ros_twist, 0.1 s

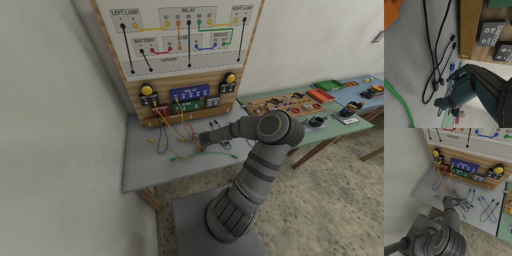R 410 -172 40, -24 -65 -72, 94 -35 0, 31, tips 13 10 105, 13 69 106, 6 37 62. Base. Head -15 48. Camera 16 138 669, 65 -17 -74, -26 -97 0

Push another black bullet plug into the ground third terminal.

twist: {linear: {x: 0.013, y: -0.023, z: -0.016}, angular: {x: 0.00, y: 0.00, z: 0.00}}
gripper: {position: 0.023}
thumb: {thumb_x: 0.000, thumb_y: 0.020, thumb_z: 0.000}
index: {index_x: 0.000, index_y: -0.020, index_z: 0.000}
middle: {middle_x: 0.000, middle_y: 0.000, middle_z: 0.000}
cmd_vel: {linear: {x: 0.000, y: 0.000}, angular: {z: 0.00}}
head: {pan: 0.00, tilt: 0.00}
